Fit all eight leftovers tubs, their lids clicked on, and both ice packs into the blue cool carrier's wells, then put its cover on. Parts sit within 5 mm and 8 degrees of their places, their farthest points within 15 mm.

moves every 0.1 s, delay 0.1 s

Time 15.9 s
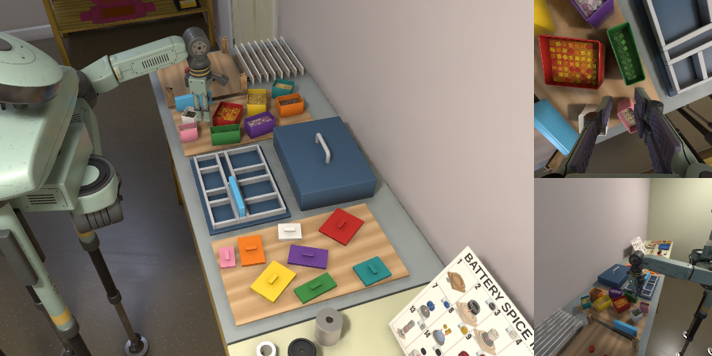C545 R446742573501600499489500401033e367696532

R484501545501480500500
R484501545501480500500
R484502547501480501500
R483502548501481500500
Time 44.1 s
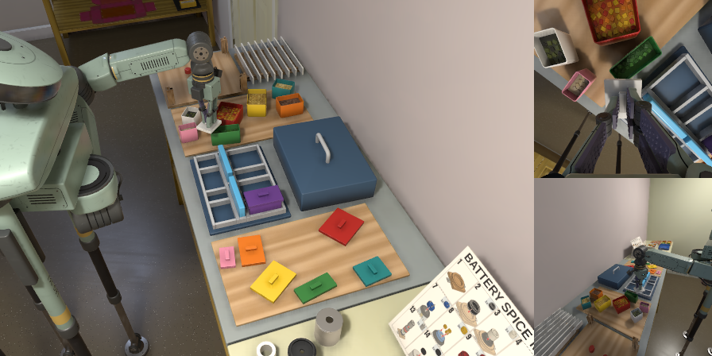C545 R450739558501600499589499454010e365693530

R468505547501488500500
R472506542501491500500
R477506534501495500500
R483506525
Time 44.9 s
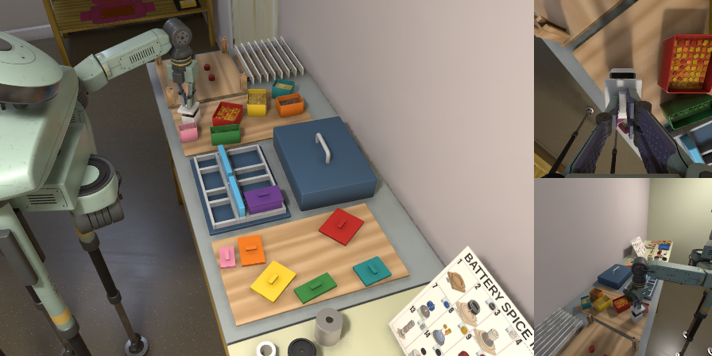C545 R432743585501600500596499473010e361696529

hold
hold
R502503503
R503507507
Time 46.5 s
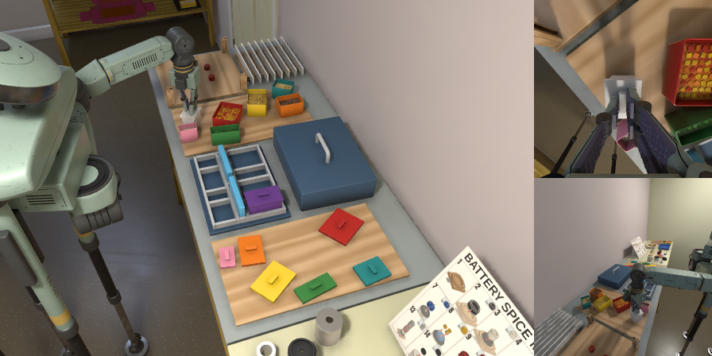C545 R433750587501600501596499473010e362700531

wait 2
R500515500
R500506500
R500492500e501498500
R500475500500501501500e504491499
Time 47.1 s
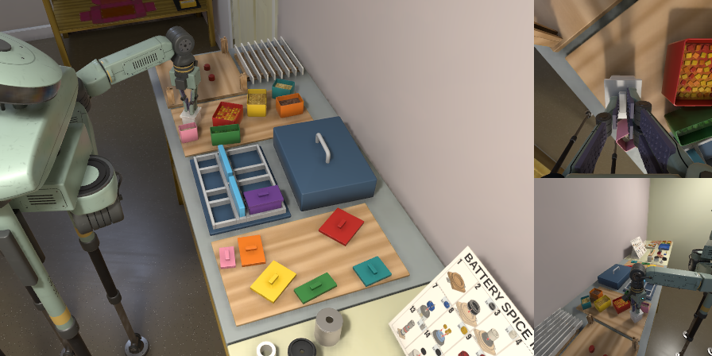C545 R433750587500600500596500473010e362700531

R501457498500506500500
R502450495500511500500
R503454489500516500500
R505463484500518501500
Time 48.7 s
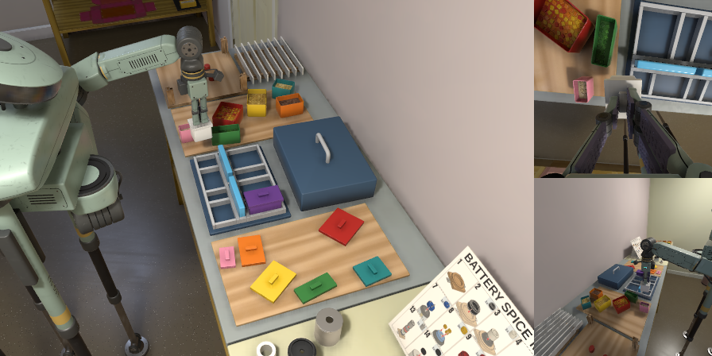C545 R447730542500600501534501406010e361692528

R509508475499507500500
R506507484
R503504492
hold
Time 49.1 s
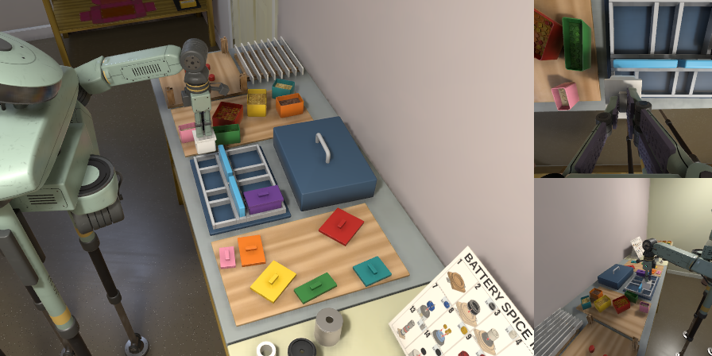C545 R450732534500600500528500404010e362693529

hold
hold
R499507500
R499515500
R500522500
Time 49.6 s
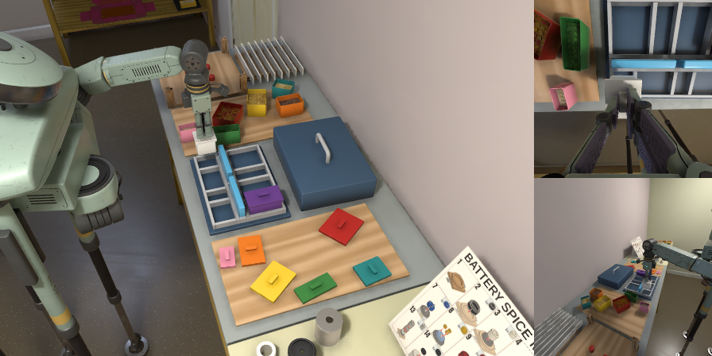C545 R450734534500600500528500404010e362694529

R500524500
R500522500
R500517500
R500514500
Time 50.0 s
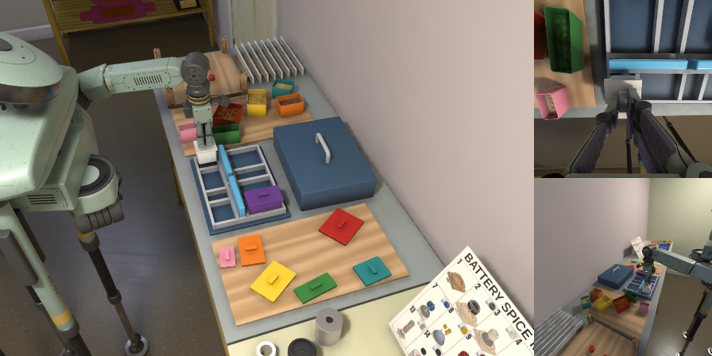C545 R450743534500600500528500404010e361699530

R500513499
R500512500
R500510500
R499506500
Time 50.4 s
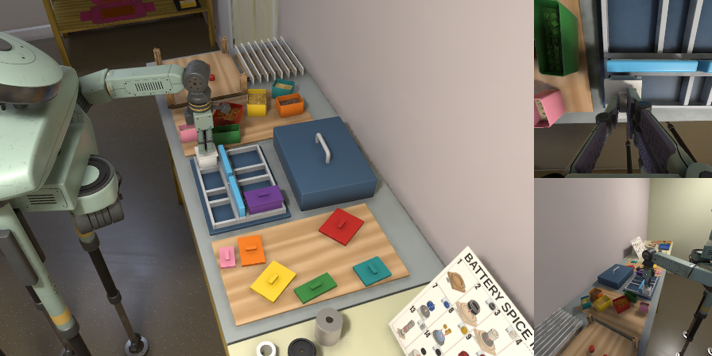C545 R450749534500600500528500404010e361701530

hold
hold
hold
R500500500500501500522
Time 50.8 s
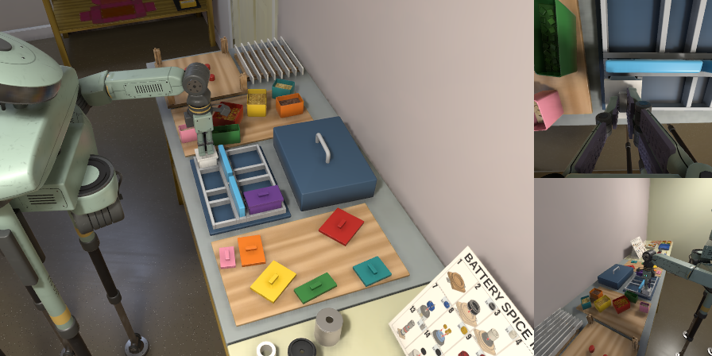C545 R450750534500600500528500404010e360701530

hold
hold
hold
hold
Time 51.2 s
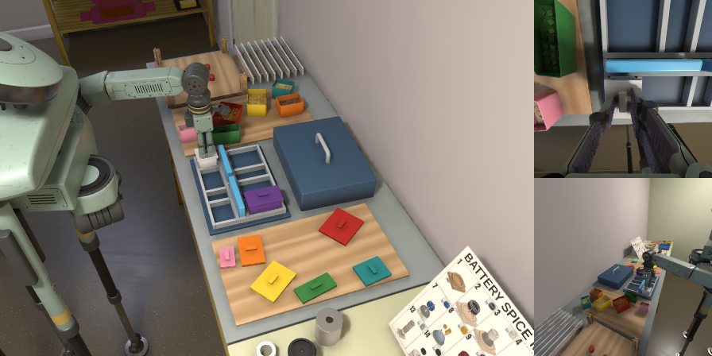C545 R450750534501600500527500404032e360702530

hold
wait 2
R501494499
R501487495
R504484485501504500500
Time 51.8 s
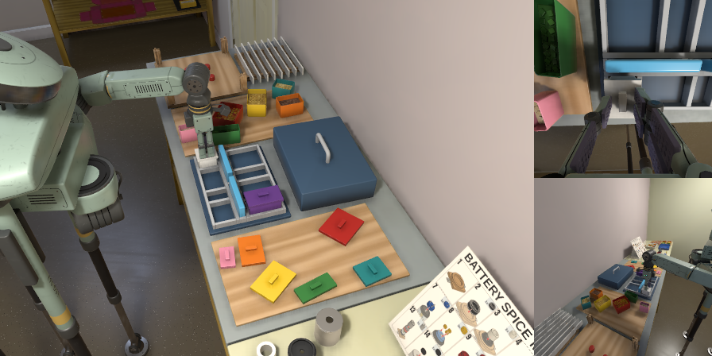C545 R450749534500600500527500404033e360701530

R506486474501508500500
R508490468500513500500
R507494467499516500500
R508498467499519500500
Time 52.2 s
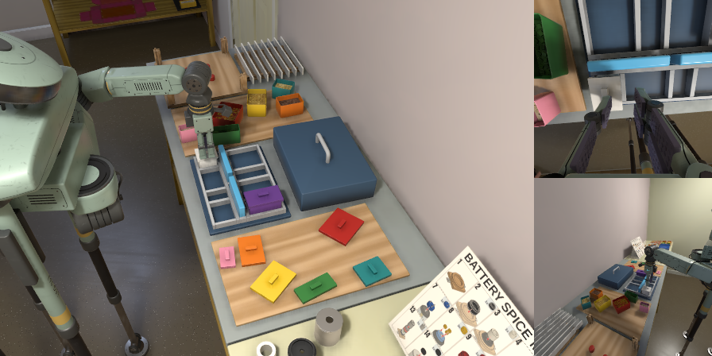C545 R452743523501600501514501401033e364698531

R507500467500520500500
R508500467500521500500
R507500468500520500500
R507502469499520501500
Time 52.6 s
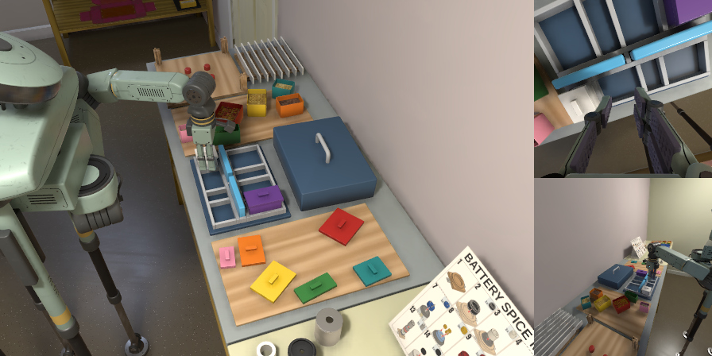C545 R455743511501600501489501401033e368698532

R507502469499520501500
R508502468500520500500
R508502467500521500500
R507503468499520500500
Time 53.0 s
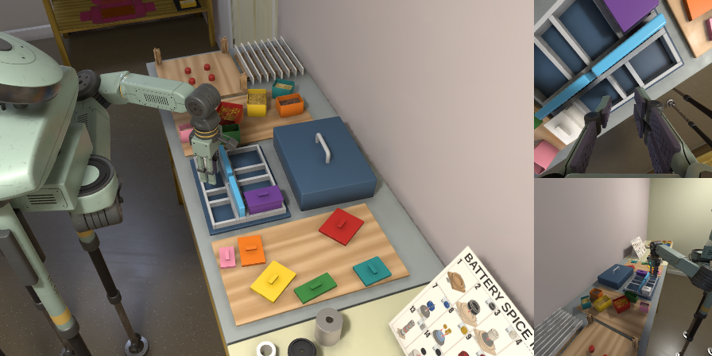C545 R458743498500600501462501408033e377698534

R507504468499520500500
R507504468500520500500
R508504468500521500500
R508504468499521500500
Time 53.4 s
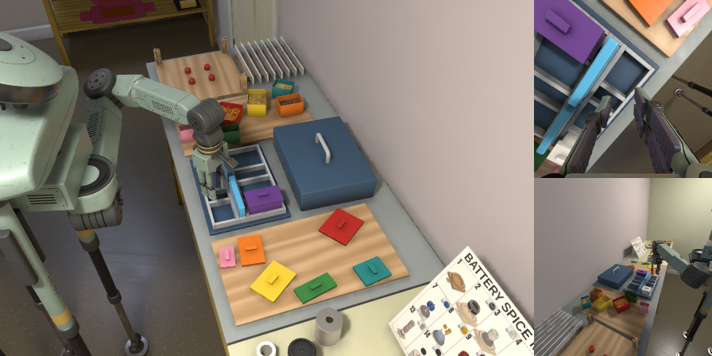C545 R461745485500600501437501422033e388698536

R508504468499520500500
R507504468500520500500
R507504468500520500500
R507505468499521500500
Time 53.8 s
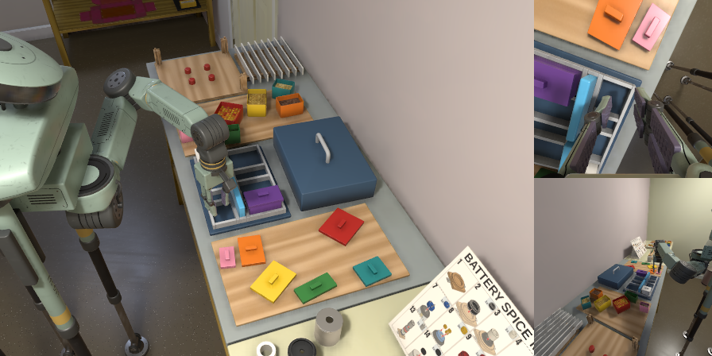C545 R464747470500600501415501447033e405698535

R508505469499520500500
R508506468500520500500
R508506467500518500500
R507508466500516500500
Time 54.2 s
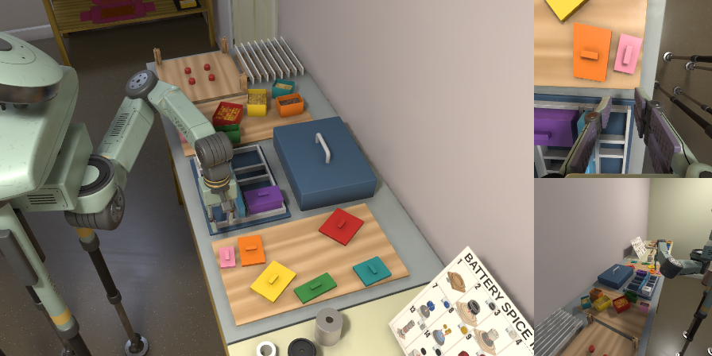C545 R467749457500600501404500473033e421698532

R507509468499512500500
R506509476499507500500
R504509485499503500500
R501506493
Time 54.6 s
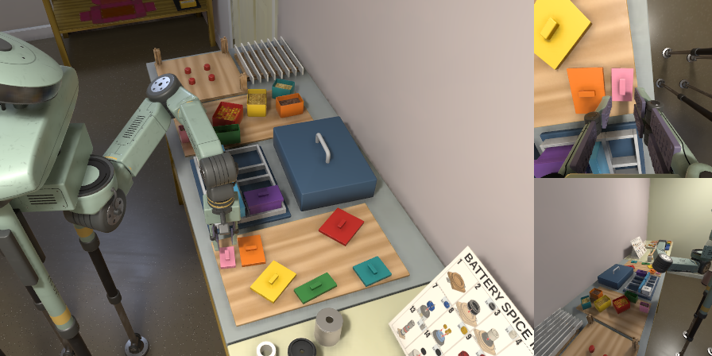C545 R470752445500600501401500488033e433698527

hold
R500500500
hold
hold
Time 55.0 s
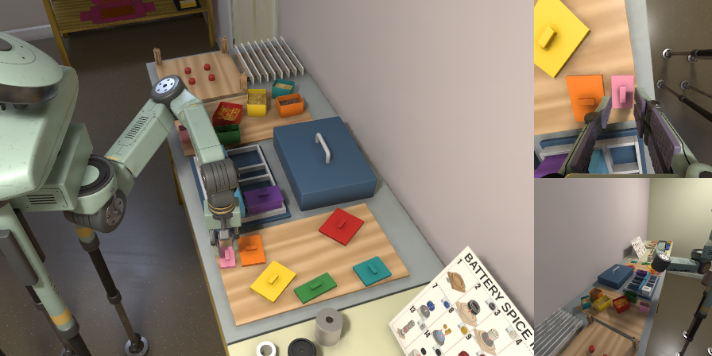C545 R470753444500600500401500488033e433698527

hold
R500505500
R500511500
R500515500
R500516500
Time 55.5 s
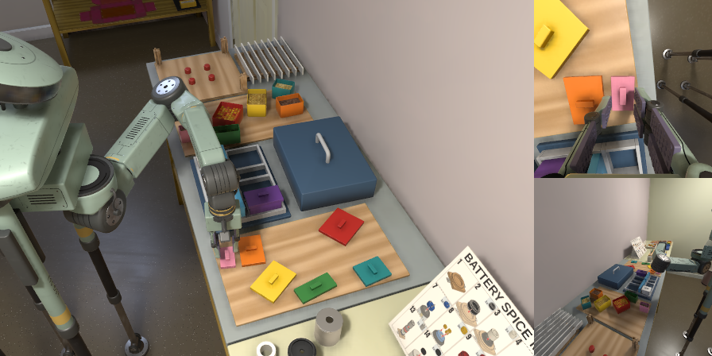C545 R470757444500600500401500488033e434700527

R500513500
R500510500500500499467
R499506500
R500503500
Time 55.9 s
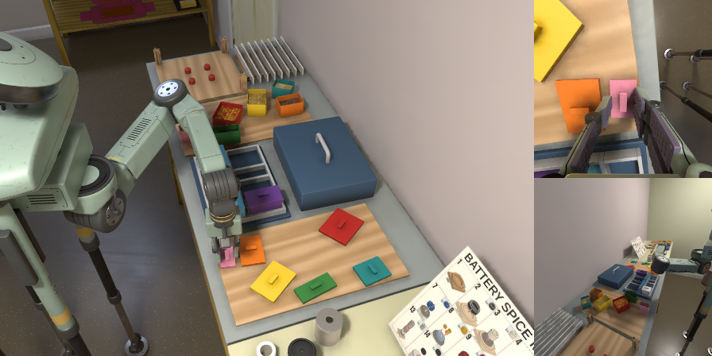C545 R470762444501600500401501488026e434702527

R500501500
hold
hold
hold
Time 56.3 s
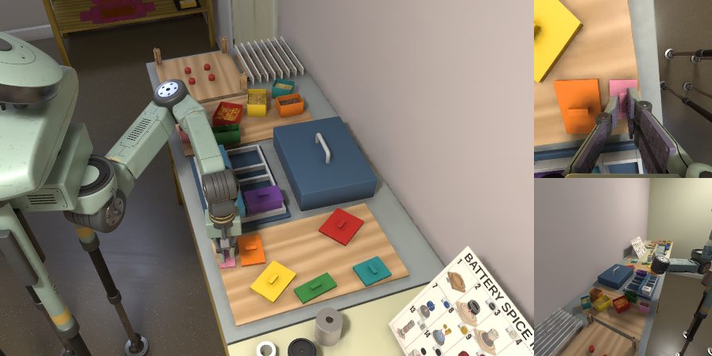C545 R470762444501600500401501488011e434702527

R500493501
R499485503
R497477511500498500500
R493473521500495500500
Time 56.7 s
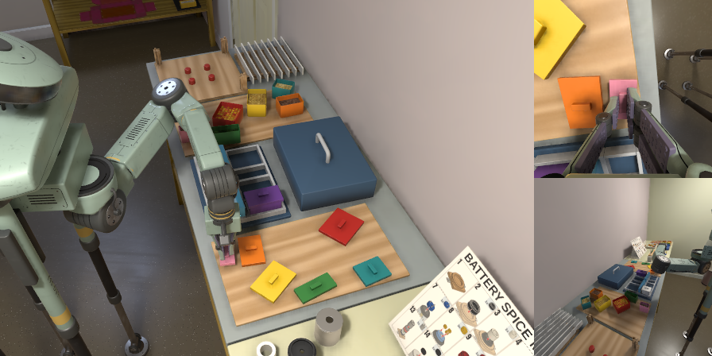C545 R469757446501600500401501487010e431700528

R489475533500489501500
R486478541500484501500
R485484543500481501500
R485487543501480500500
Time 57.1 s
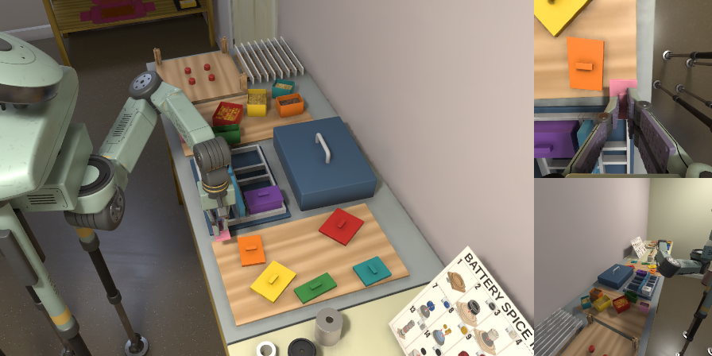C545 R464747461501600499405500468010e412699534

R486491542501480500500
R486492542501480500500
R486493542500480501500e446492499
R486494542500480501500e448487494
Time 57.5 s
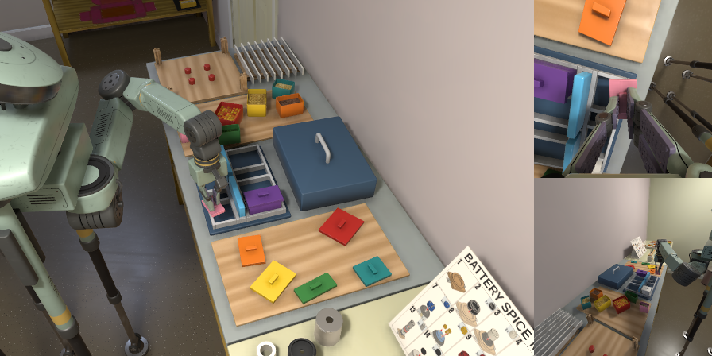C545 R459744478501600500418500443010e390699536

R486495543500480500500e451492492
R486496542501480500500
R487496542501480500500
R486496544501479500500
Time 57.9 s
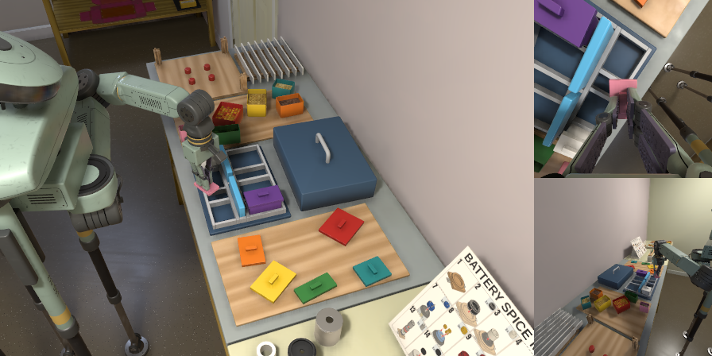C545 R453742496501600500438500421010e372698533

R486496543500480500500e467498489
R486497542500480501500e468484484
R486496543501480501500e472483484
R486496542501480500500e478493488
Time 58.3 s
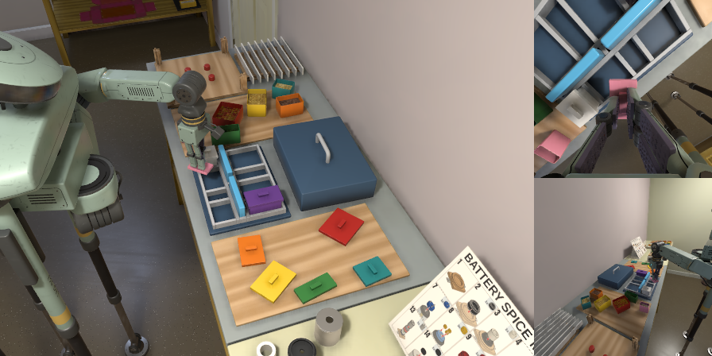C545 R447740514500600500463500407010e359694528

R486496543501480500500e484513497
R486497543501480500500e491526503
R486498542501480500500e494527504
R486498542501480500500e497525504
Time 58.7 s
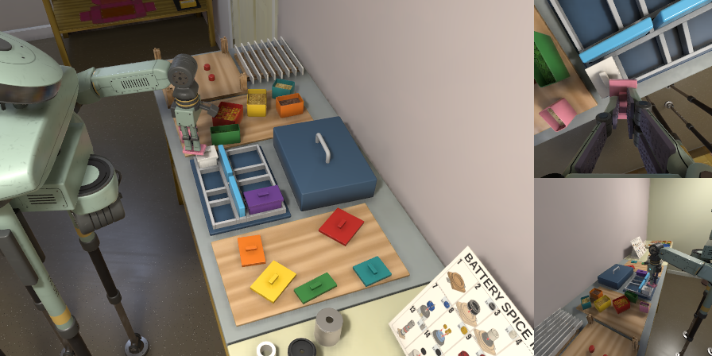C545 R441739532501600500491500400010e354702528

R486498543500480500500e500522504
R487499543500480500500e502519504
R486501545501481501500e501511502
R485502547501482501500
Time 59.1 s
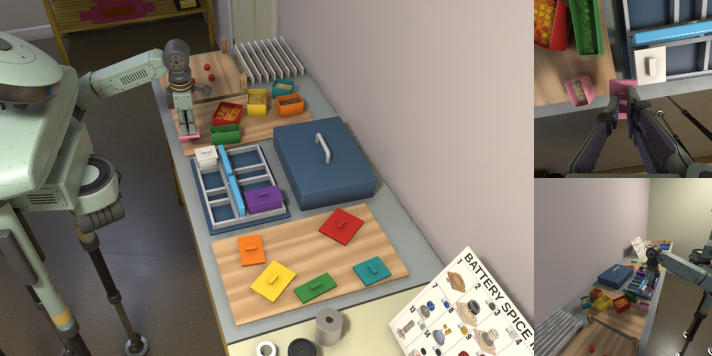C545 R435738550501600500519499402010e353710529

R486505543501487500500
R489507537501492500500
R493510525501496500500
R496510513
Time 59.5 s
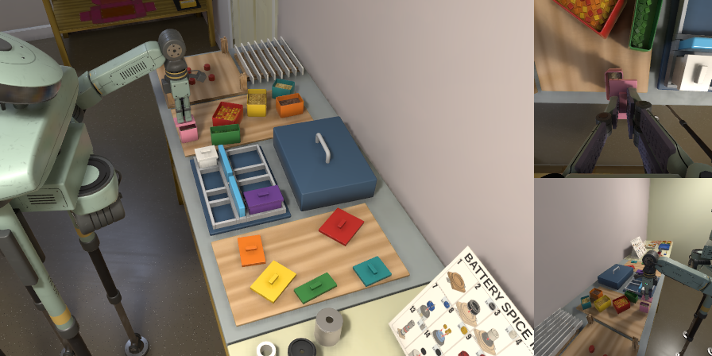C545 R430741565500600499533499406010e353711529

R499507505
hold
hold
R500500500
R501501501
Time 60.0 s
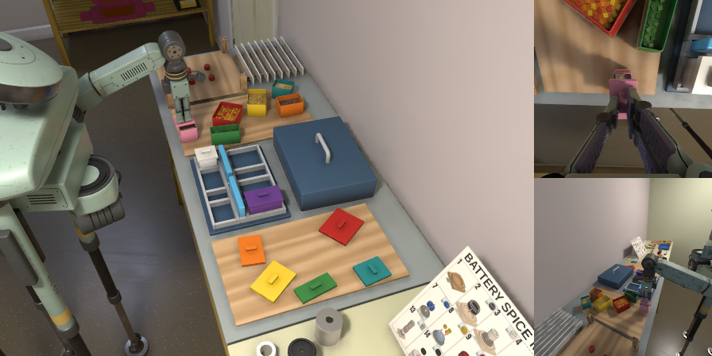C545 R430743566500600500533500406010e353711529

R503504502500499500500
R506507503e503494501
R506510502e502491500
R504511501e500492499
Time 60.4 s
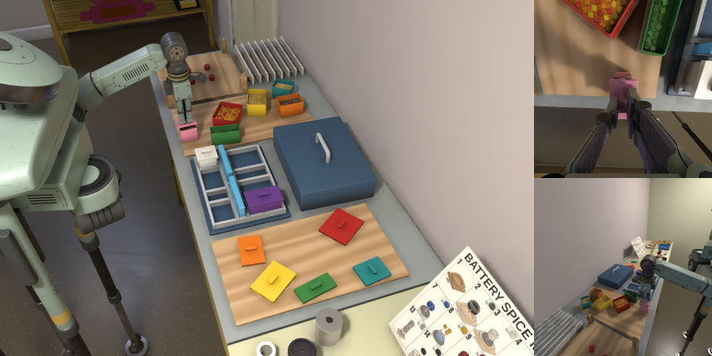C545 R432745567500600500534500406010e354710529

R501511500501500500500e498500499
R500509500
R500508500
R500507500e502511502
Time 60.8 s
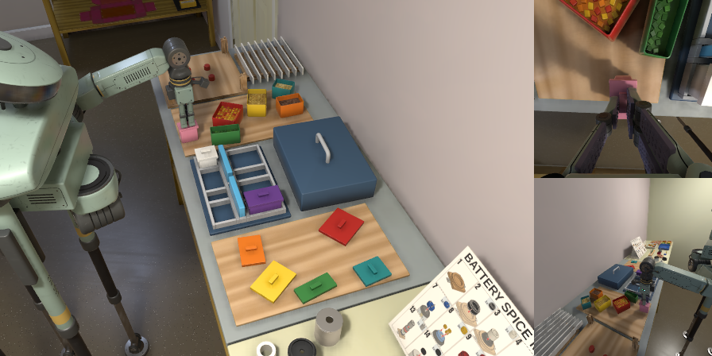C545 R432750567500600501534501406010e353710529

R500508500e501514502
R500511500e500511501
R500516500e500513501
R500520500e500518501
